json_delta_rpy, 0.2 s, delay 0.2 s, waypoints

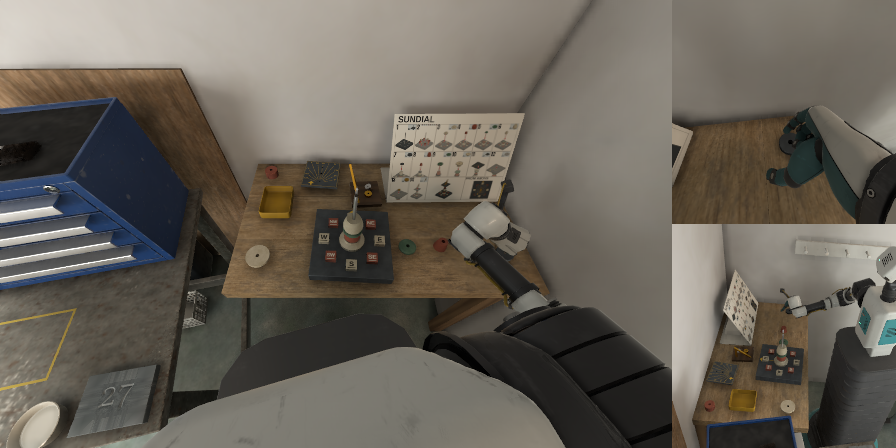R 301 -607 70, 39 -36 -85, -68 -74 0, 42, tips 15 7 124, 15 86 125, 6 43 74, -10 40 66, -22 39 59. Base. Camera 60 -23 679, 55 -14 -82, -25 -97 0

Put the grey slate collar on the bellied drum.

{"arm": {"position": {"x": -37.5, "y": -24.8, "z": -25.9}, "rotation": {"roll": 1.2, "pitch": 1.0, "yaw": -7.3}, "thumb": {"thumb_x": 0.1, "thumb_y": 0.4, "thumb_z": -0.4}, "index": {"index_x": 0.0, "index_y": 0.2, "index_z": 0.0}, "middle": {"middle_x": 0.0, "middle_y": 0.0, "middle_z": -0.5}, "ring": {"ring_x": -0.1, "ring_y": -0.7, "ring_z": 0.2}, "little": {"little_x": 0.1, "little_y": 0.8, "little_z": -0.5}}, "base": {"forward": 0.1, "left": 0.1, "turn_left": 0.0}}
